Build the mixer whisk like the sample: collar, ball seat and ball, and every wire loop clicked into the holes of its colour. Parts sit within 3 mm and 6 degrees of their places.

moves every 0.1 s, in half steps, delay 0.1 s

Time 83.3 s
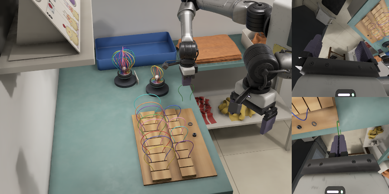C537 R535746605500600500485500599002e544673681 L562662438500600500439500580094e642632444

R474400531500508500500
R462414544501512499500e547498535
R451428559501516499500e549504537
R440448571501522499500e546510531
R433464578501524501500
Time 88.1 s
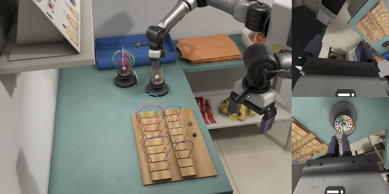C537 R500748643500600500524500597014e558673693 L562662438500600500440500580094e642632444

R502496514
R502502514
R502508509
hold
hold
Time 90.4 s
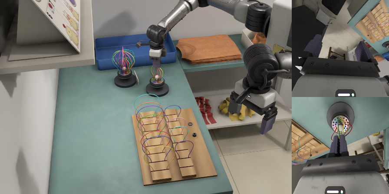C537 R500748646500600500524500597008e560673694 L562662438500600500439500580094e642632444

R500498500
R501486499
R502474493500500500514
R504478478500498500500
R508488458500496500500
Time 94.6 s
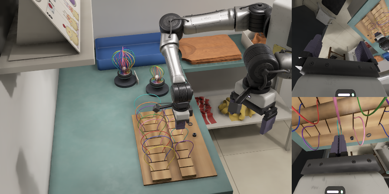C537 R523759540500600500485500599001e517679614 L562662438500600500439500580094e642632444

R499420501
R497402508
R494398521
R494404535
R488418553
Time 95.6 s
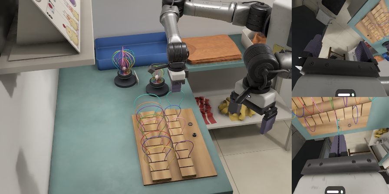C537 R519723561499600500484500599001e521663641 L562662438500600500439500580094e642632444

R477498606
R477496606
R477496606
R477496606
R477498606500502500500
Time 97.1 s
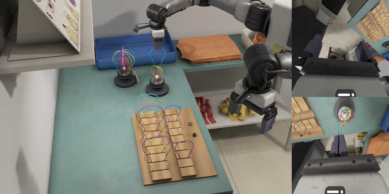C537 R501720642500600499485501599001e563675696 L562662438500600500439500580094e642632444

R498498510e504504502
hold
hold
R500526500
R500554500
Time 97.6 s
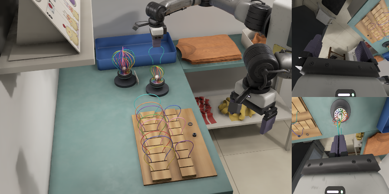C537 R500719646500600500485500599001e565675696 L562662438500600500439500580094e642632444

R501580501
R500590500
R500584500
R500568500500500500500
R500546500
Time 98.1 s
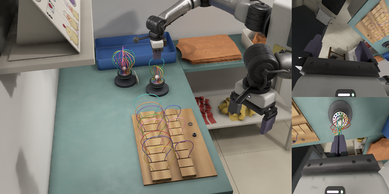C537 R500738646500600500485500599001e563674695 L562662438500600500439500580094e642632444

R500530500
R501522499
R501520499
R501520499
R503520500e497506497
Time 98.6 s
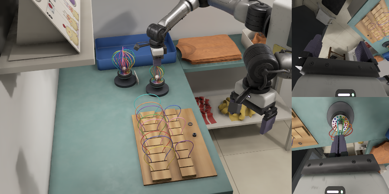C537 R501747646500600500485500599001e561674694 L562662438500600500439500580094e642632444

R504520499
R504516499
R503510500
R501502501
R501496501
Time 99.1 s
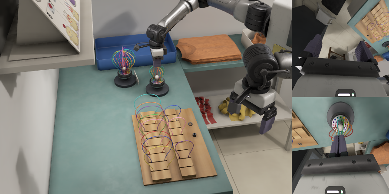C537 R500748646500600500485500599001e561675694 L562663438500600500439500580094e642632444

R500492500
hold
hold
hold
R500502500
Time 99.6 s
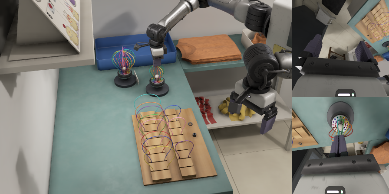C537 R500747646500600500485500599001e561675694 L562662438500600500439500580094e642632444

R499504501500500500512
R499504501
hold
R500500500
hold
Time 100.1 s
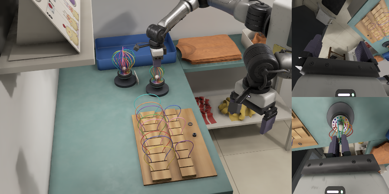C537 R500748646500600500485500599013e561674694 L562662438500600500439500580094e642632444

hold
R500498500
R502486496
R504476486500500500514
R508476469
R512484450
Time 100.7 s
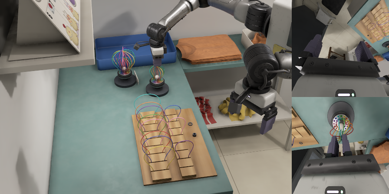C537 R501745645500600500486500599013e561674694 L562662438500600500439500580094e642632444

R517492426
R523494408
R525492398
R525492398
R526492397
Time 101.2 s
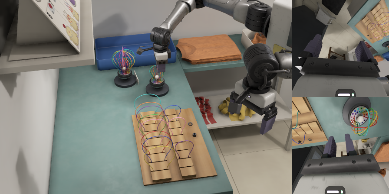C537 R505742625500600500485500599027e552673688 L562662438500600500439500580094e642632444

R525492395
R525492395e437484435 Le500500500
R525494395500498500500
R525498398
R524508404
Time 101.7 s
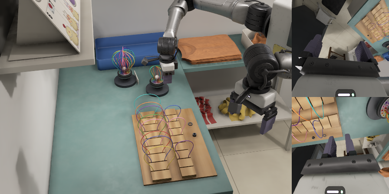C537 R512740598500600500485500599027e536669672 L562662438500600500439500580094e642632444

R521522418
R517538432
R514556450e470512439
R509568465e476516446
R504564480
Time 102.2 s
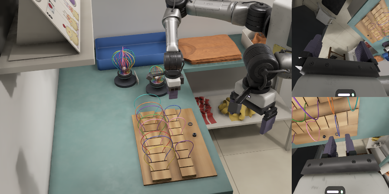C537 R517748578500600501485499599027e525670653 L562662438500600500439500580094e642632444

R502550493
R501528499
hold
hold
R499500501
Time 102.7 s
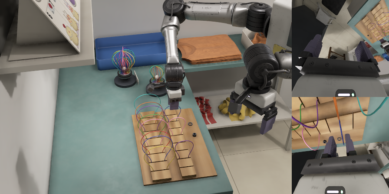C537 R518758575500600500485500599027e522674647 L562662438500600500439500580094e642632444

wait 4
R499500501
hold
hold
hold
R500500500500500500473
hold
hold
hold
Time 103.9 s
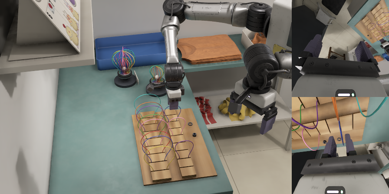C537 R518758576500600500485500599027e522674647 L562662438500600500439500580094e642632444

hold
hold
hold
hold
R500486500
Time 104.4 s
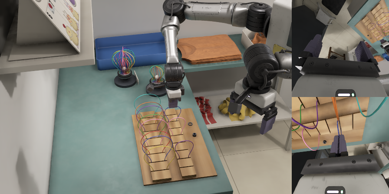C537 R518758576500600500485500599002e522674647 L562662438500600500439500580094e642632444

R500460500
R500428500500502500500
R498402504500504500500
R498392510500510500500
R498392515500516500500e518462535
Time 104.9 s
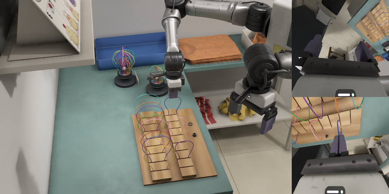C537 R517742576500600500487500599001e524669652 L562662438500600500439500580094e642632444

R494406521500524500500
R493424525500530500500
R494448529501534499500
R492466534501536499500
R491480535500538500500
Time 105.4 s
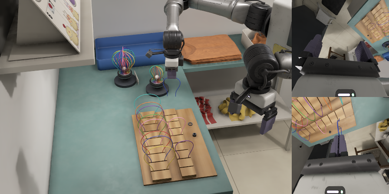C537 R516722582500600500511500599001e529663661 L562662438500600500439500580094e642631444

R491490535500540500500
R491496535500540500500
R491500535500540500500
R492500536500540500500
R492500536500540500500
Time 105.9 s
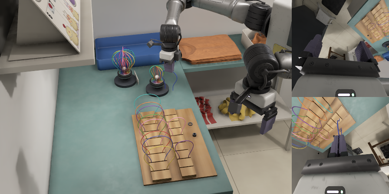C537 R514720592500600500546500589001e534665669 L562662438500600500439500580094e642631444

R491498535500540500500
R491498535500540500500
R491498535500540500500
R491500535500540500500
R491500535500538500500
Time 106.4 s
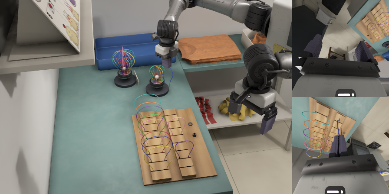C537 R511719601500600500575500567001e540667677 L562662438500600500439500580094e642631444

R492498536500538500500
R492498536500540500500
R491498535500540500500
R491498535500540500500
R491498535500540500500
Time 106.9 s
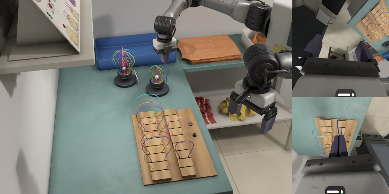C537 R509719610500600500593500536001e546669683 L562662438500600500439500580094e642631444

R491500535501540499500
R491500535501538499500
R491498535501538501500e523512517
R491498535501540501500e523514517
R492498536500540500500e523512514
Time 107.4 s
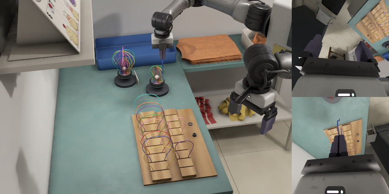C537 R507719619500600500600500501001e551671687 L562662438500600500439500580094e642632444

R491498535500540500500e522510515
R491498535500540500500
R491500535500538500500
R492500536500540500500
R492498536500540500500
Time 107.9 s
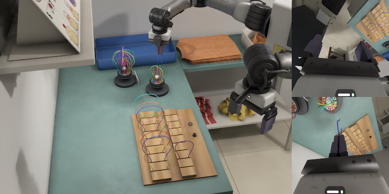C537 R504718629500600500594500465001e556674691 L562662438500600500439500580094e642632444

R491498535500540500500
R491498535500538500500
R491498535501538501500
R491498535501540501500
R491500535500540500500e515512508
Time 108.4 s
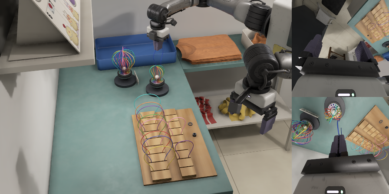C537 R502718638500600500575500434001e561675694 L562662438500600500439500580094e642632444

R491500535500538500500
R492498531500534500500
R494498524500526500500
R496500514500516500500
hold
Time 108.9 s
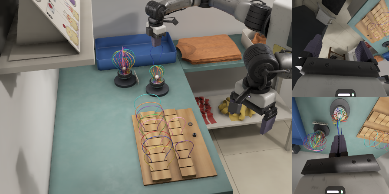C537 R500718646500600500553500415001e564677696 L562662438500600500439500580094e642632444

R500500500500502500500
hold
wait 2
R501526501
R501554501
R503582500
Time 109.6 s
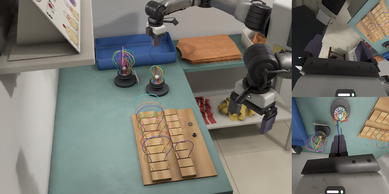C537 R500719646500600500551500414001e565677696 L562662438500600500439500580094e642632444

R500592500e493502495
R500586500e495504497
R500570500e489500494
R500550500e489498494
R500532500e495498497
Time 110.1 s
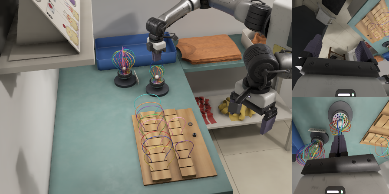C537 R500740646500600500551500414001e563677695 L562662438500600500439500580094e642632444

R503522500e499504499
R503520500e499502499
R503520500
R501520499
R504518499
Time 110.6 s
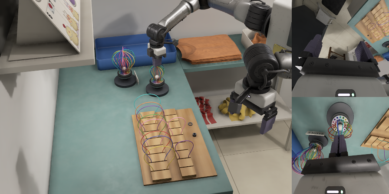C537 R500747646500600500551500414001e562677695 L562662438500600500439500580094e642632444

hold
R504508499
R501500501
R500494500
R500490500
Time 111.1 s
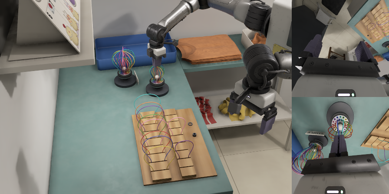C537 R500747646500600500551500414001e562677694 L562662438500600500439500580094e642632444

R499490501
hold
hold
hold
R500502500
R500506500500500500512
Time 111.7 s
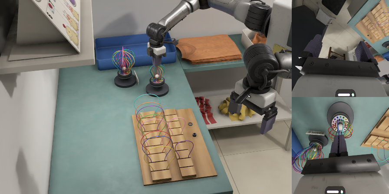C537 R500746646500600500551500414001e562677695 L562662438500600500439500580094e642632444

hold
hold
hold
hold
hold
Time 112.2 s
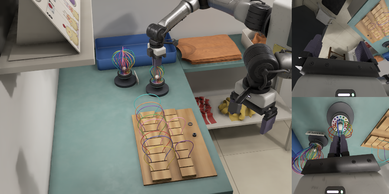C537 R500747646500600500551500414010e562677694 L562662438500600500439500580094e642632444

R500498500
R502486496500498500500
R502476490500494500514
R504482478500486500500
R506492465500480500500
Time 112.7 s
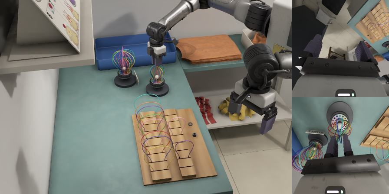C537 R500744645500600500553500415022e562677695 L562662438500600500439500580094e642632444

R510502451500470500500
R512504441500464500500
R512504436500462500500
R514504434500460500500
R514504434500460500500
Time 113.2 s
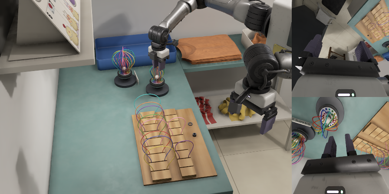C537 R503744632500600500574500432027e556674691 L562662438500600500439500580094e642632444

R515504436500460500500
R514504437500462500500
R512504436499462499500
R512504436499462499500
R512504436500460500500
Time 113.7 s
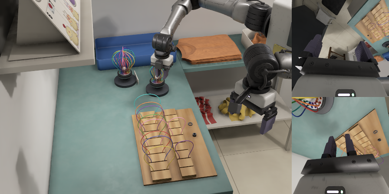C537 R507745616500600500593500463027e545671682 L562662438500600500439500580094e642632444

R514504437500460500500
R514504434500462500500
R512504436500462500500
R512504436500462500500
R514504437500462500500
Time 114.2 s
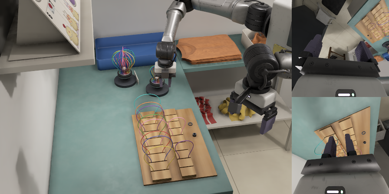C537 R510746599500600500600500497027e535670670 L562662438500600500439500580094e642632444

R515504436500460500500
R512504436499460499500
R512504436499462499500e470492441
R512504436500462500500e470490439
R512504436500460500500e473494439
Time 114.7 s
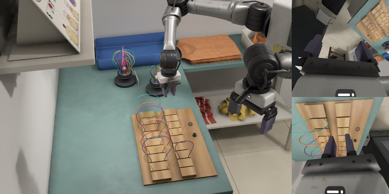C537 R514747582500600500595500532027e526669656 L562662438500600500439500580094e642632444

R512504436500460500500e476498436
R514504437500462500500e478498439
R514502437500462500500e481498439
R514504434500460500500e483498438
R514504434500460500500e484500431
